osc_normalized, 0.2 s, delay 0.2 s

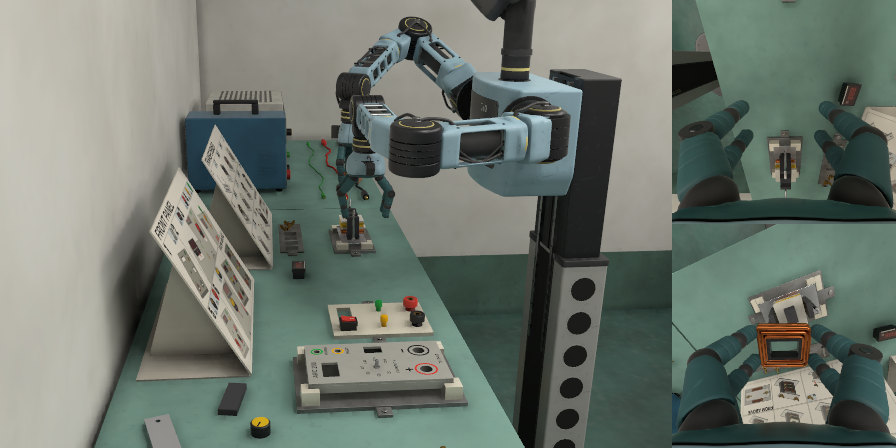R 376 -232 177, 1 1 -100, 33 94 1, 53, tips 19 -34 130, 19 35 131, -19 35 131, -19 -34 131. L 377 16 159, 0 0 -100, 100 -3 0, 72, tips 19 44 131, 19 -44 131, -19 -44 131, -19 44 131. Base. Camera 607 1555 635, -10 -94 -31, -99 10 1

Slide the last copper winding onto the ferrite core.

[0.000, 0.003, 0.001, 0.000, 0.000, 0.000, 0.33, 0.000, 0.000, 0.000, 0.000, 0.000, 0.000, 0.000, 0.000, 0.000, 0.000, 0.000, 0.000, -0.002, -0.025, 0.004, 0.000, 0.000, 0.000, -0.30, 0.000, 0.000, 0.000, 0.000, 0.000, 0.000, 0.000, 0.000, 0.000, 0.000, 0.000, 0.000, 0.000, 0.030, 0.000]
